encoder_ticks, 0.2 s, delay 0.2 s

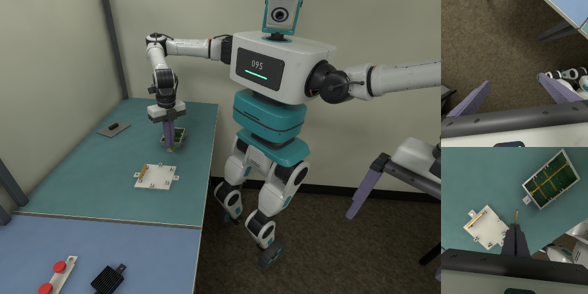R joints 90 45 -98 116 -93 83 -18, 402 -172 94, 1 1 -100, -100 2 -1, 2. L joints 8 117 -6 95 117 -90 1, 353 529 280, 0 0 -100, 0 -100 0, 128. Torso joints 367. Base. Camera 730 492 608, -54 -60 -59, -77 64 6
3074,2564,937,3365,985,2989,1841,2,2133,3378,1975,3126,3377,1029,2065,128,367,0,0,2048

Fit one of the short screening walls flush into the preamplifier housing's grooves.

3064,2780,913,3512,948,2986,1342,0,2133,3379,1975,3127,3377,1029,2065,128,367,0,0,2048
